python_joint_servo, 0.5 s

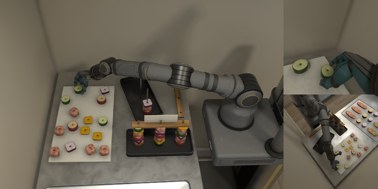R joints -3 69 -43 54 62 26 19, 725 -183 27, 41 29 -87, 57 -82 0, 32, tips 13 9 104, 12 70 105, 5 36 62. Torso joints 532. Base. Camera 486 774 1055, -3 -66 -75, -100 3 1
arm.servo_j([-0.046, 1.205, -0.754, 0.934, 1.075, 0.455, 0.328])
arm.gripper.move(0.032)
arm.move_thumb(0.013, 0.009, 0.104)
arm.move_index(0.012, 0.070, 0.105)
arm.move_middle(0.005, 0.036, 0.062)
torso.move(0.532)
base.move(0.000, 0.000, 0.000)

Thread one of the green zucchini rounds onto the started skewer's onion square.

arm.servo_j([-0.045, 1.204, -0.746, 0.940, 1.079, 0.446, 0.319])
arm.gripper.move(0.031)
